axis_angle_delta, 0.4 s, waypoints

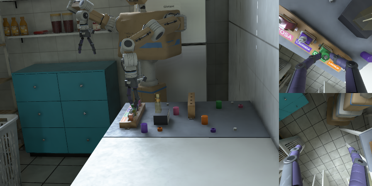R 308 -269 307, 0 0 -100, 0 100 0, 126, tips 0 -74 146, 0 74 147. L 531 295 86, 0 0 -100, 37 93 0, 18, tips 0 18 146, 0 -17 146. Base. Camera 1704 1316 581, -74 -61 -27, -62 78 -7

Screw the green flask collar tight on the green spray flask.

right position: 0.0 0.0 0.0; rotation: -0.01 0.99 -0.16 0.1; thumb: 0.0 0.0 0.0; index: 0.0 0.0 0.0
left position: 0.1 0.0 0.0; rotation: 0.00 0.00 -1.00 52.5; gripper: 0.3; thumb: 0.0 -1.2 -0.5; index: 0.0 1.8 -0.8
base: 0.0 0.0 0.0
